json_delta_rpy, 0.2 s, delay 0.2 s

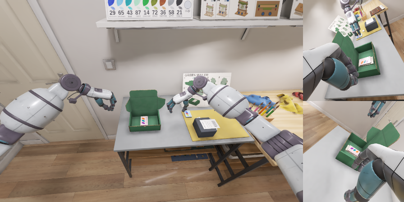R 680 -236 934, 2 1 -100, 5 100 1, 70, tips 21 13 153, 30 103 155, 5 103 154. L 651 219 1021, 3 -8 -100, -32 94 -9, 0, tips 21 -50 153, 30 -65 155, 6 -63 154. Base. Camera 148 -7 1525, 74 -6 -67, -8 -100 0

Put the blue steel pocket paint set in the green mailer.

{"right": {"position": {"x": 26.7, "y": -37.4, "z": 0.8}, "rotation": {"roll": -0.1, "pitch": -0.4, "yaw": -0.5}, "grip": 0.61, "thumb": {"thumb_x": -0.1, "thumb_y": -1.2, "thumb_z": 0.0}, "index": {"index_x": 0.0, "index_y": 1.1, "index_z": 0.0}}}
